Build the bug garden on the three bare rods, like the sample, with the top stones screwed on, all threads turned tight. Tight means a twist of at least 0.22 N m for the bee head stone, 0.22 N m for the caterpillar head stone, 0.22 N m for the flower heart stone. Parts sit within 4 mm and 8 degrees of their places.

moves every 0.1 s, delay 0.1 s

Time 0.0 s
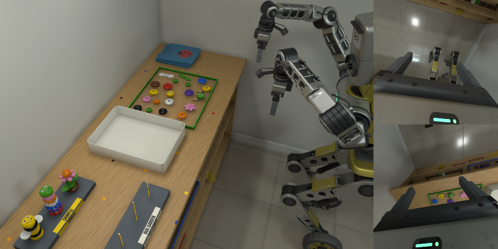C543 R589693576500600500465500406110e657654591 L589701494500600500535500594110e614658427

hold
R500498500 L500498500
R500493500e500493500 L500493500e500493500
R500486500e500485500 L500486500e500485500
R500479500e500480500 L500479500e500480500
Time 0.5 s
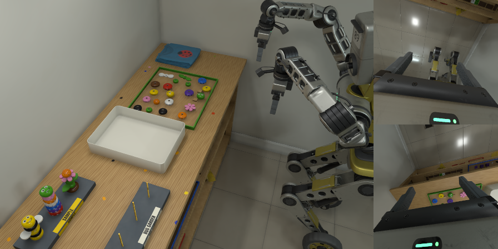C543 R589690576500600500465500406110e657653590 L589698494500600500535500594110e614657427

R500475500e499479499 L500475500e500478501
R500476500e499479499 L500476500e500478501
R500478500e500479499 L500477500e500479501
R500479500e500480499 L500479500e500479500
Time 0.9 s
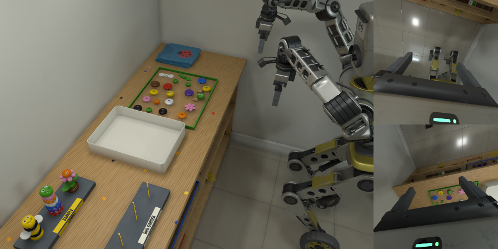C543 R589680576500600500465500406110e657644590 L589688494500600500535500594110e615648428

R500480500e500480500 L500481500e500480500
R500481500e500480501 L500481500e500480500
R500480500e500480500 L500480500e500480500
R500480500e500480500 L500480500e500480500
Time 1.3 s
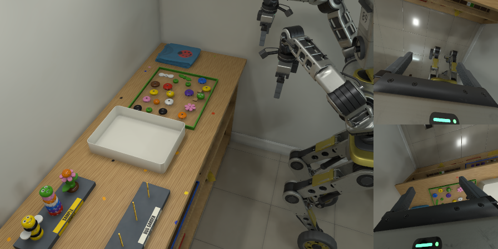C543 R589671576500600500465500406110e657635590 L589679494500600500535500594110e615639428

R500481500e500480500 L500481500e500480500
R500481500e500480500 L500481500e500480500
R500483500e500480501 L500483500e499481499
R500489500e501483503 L500489500e499484498
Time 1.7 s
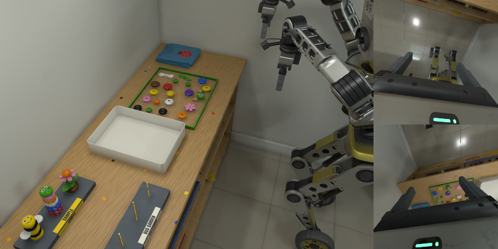C543 R589662576500600500465500406110e657626590 L589670494500600500535500594110e615630428

hold
hold
L500500500
hold
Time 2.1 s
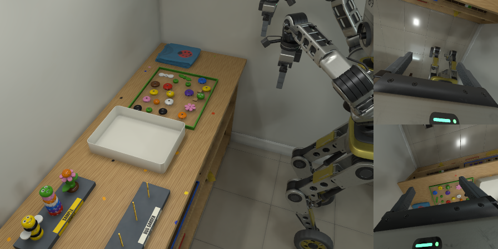C543 R589661576500600500465500406110e657622591 L589669494500600500535500594110e614626427

hold
B500500501
B500500505
B500500513
B500500522
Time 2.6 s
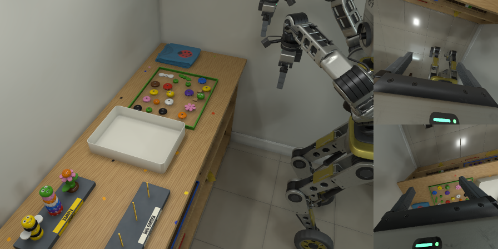C543 R588661575500600500466500406110e657622591 L590668493500600500534500594110e615626427

B500500530
R499500499 L500500499 B500500538
B500500545
B500500552
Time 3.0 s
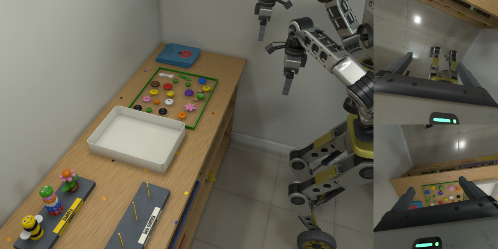C543 R581661564500600500475500403110e650622587 L591668483500600500525500597110e622626421

B500500558
B500500563
R500499499 B500500568
B500500573
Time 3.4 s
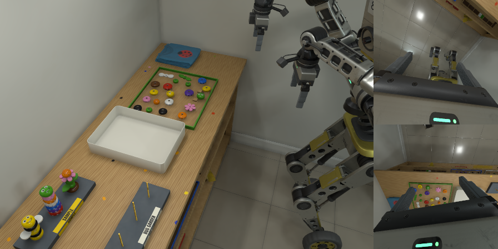C543 R573661543500600500493500400110e636622579 L597668465500600500506500600110e638626410

L500500499 B500500576
B500500579
B500500580
B500500581
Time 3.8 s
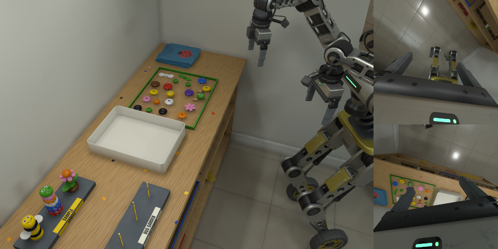C543 R567661514500600500517500401110e620622564 L609668444500600500483500599110e662626401

B500500581
B500500581
B500500579
B500500576
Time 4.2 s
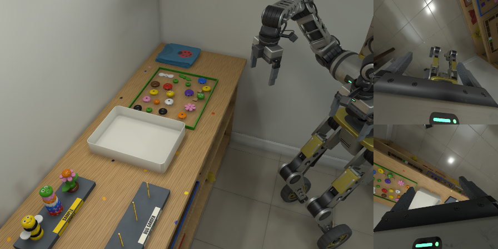C543 R569660484500600500541500409110e608622545 L627668427500600500459500591110e688626397

B500500573
B500500569
B500500564
B500500558
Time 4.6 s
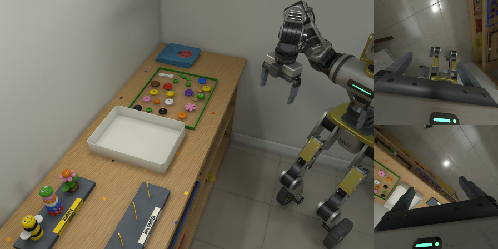C543 R577660458500600500560500420110e601622526 L646668415500600500440500580110e713626399

B500500552
B500500545
R500500501 B500500538
L499500501 B500500530
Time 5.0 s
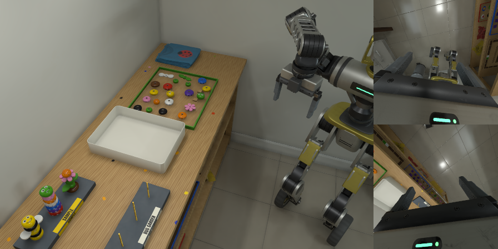C543 R585660441500600500571500430110e599622511 L660668409500600500429500570110e730626405

R499500501 B500500522
B500500514
hold
B504500499
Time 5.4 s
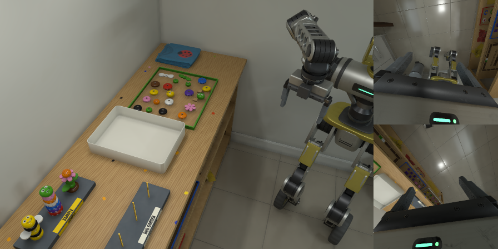C543 R589660435500600500575500434110e599622505 L666668408500600500424500565110e737626408

B511500494
B519500489
B527500483
B535499479
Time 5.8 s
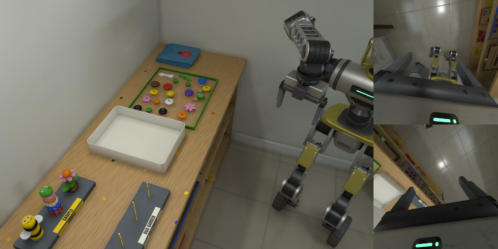C543 R584660434500600500574500433110e596622503 L660668404500600500426500567110e733626404

R499501500 L498500500 B543499475
R498501500 B549499471
B554498468
B559498465
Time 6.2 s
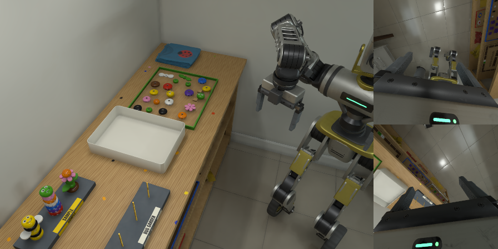C543 R565661428500600500568500427110e584622498 L638668393500600500432500573110e712626388

B563498462
B566498460
B568497460
B570497459
